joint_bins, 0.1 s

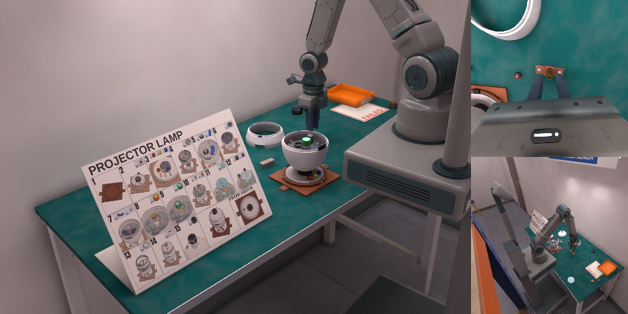R joints 16 40 7 125 -18 16 2, 455 -65 55, -1 0 -100, 9 -100 0, 27. Torso joints 590. Base. Camera -411 1208 790, 61 -63 -48, -74 -67 -5

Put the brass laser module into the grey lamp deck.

127 131 127 127 128 126 129 63 128 128 128 128
